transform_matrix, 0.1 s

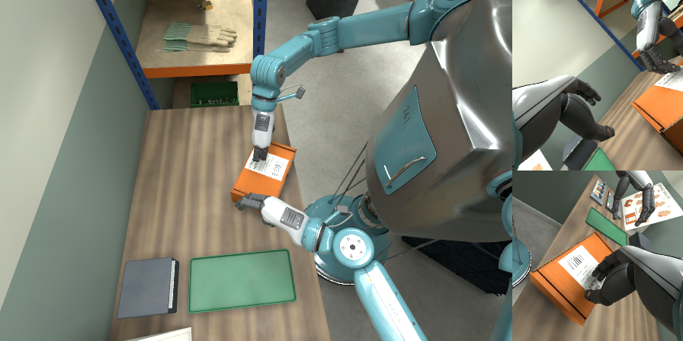R 460 -26 103, -2 -14 -99, 12 98 -14, 30, tips 15 24 124, 21 69 126, 4 70 125. L 459 187 151, 55 -19 -81, -77 27 -58, 59, tips 15 -10 124, 21 -84 125, 4 -84 125. Base. Camera 449 376 684, 4 -49 -87, -99 -12 2
right matrix: -0.993 0.115 -0.017 0.460 0.116 0.983 -0.142 -0.026 0.001 -0.143 -0.990 0.103; gripper: 0.030; thumb: 0.015 0.024 0.124; index: 0.021 0.069 0.126; middle: 0.004 0.070 0.125
left matrix: -0.330 -0.766 0.552 0.459 -0.944 0.269 -0.192 0.187 -0.001 -0.584 -0.812 0.151; gripper: 0.059; thumb: 0.015 -0.010 0.124; index: 0.021 -0.084 0.125; middle: 0.004 -0.084 0.125
base: 0.000 0.000 0.000

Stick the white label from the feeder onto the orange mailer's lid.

right matrix: -0.993 0.117 -0.012 0.461 0.118 0.983 -0.138 -0.020 -0.005 -0.139 -0.990 0.088; gripper: 0.031; thumb: 0.015 0.024 0.125; middle: 0.004 0.069 0.126
left matrix: -0.331 -0.765 0.552 0.459 -0.944 0.270 -0.191 0.187 -0.003 -0.585 -0.811 0.151; gripper: 0.060; middle: 0.004 -0.085 0.125
